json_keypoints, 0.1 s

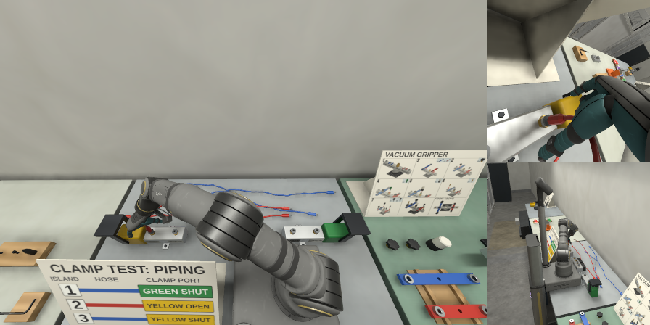R 227 506 109, 9 5 -99, -51 86 0, 61, tips 13 -11 103, 13 89 103, 5 36 62. Base. Camera 17 160 700, 66 0 -75, -1 -100 0
{"arm": {"points": [215.5, 499.8, 228.3, 247.4, 471.6, 109.0, 206.1, 541.2, 108.9], "thumb": [12.6, -10.9, 103.1], "index": [13.2, 88.9, 103.4], "middle": [5.2, 36.3, 62.3]}, "base": [0.0, 0.0, 0.000]}

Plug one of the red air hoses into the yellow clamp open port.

{"arm": {"points": [221.6, 503.7, 229.9, 248.2, 475.3, 110.1, 209.2, 540.9, 110.3], "thumb": [12.6, -7.9, 104.1], "index": [12.2, 80.9, 105.4], "middle": [5.3, 36.3, 62.7]}, "base": [0.0, 0.2, 0.000]}
